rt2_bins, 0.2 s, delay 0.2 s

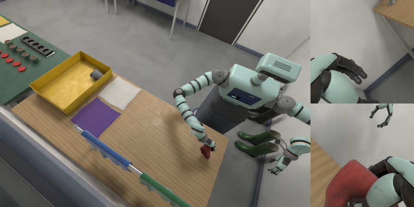R 537 -80 894, 2 24 -97, 9 97 24, 21, tips 13 22 105, 18 56 106, 3 56 106. L 493 270 972, 0 -1 -100, -100 0 0, 40, tips 13 -13 104, 18 -66 105, 3 -66 105. Base. Camera 968 -366 1832, -50 -17 -85, -46 88 10

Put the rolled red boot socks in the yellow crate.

0 127 121 139 127 129 101 199 128 128 128 128 128 128 128 128 128 128 128 128 128 128 128 127 128 128 128 128 128 128 128 128 128 128 128 128
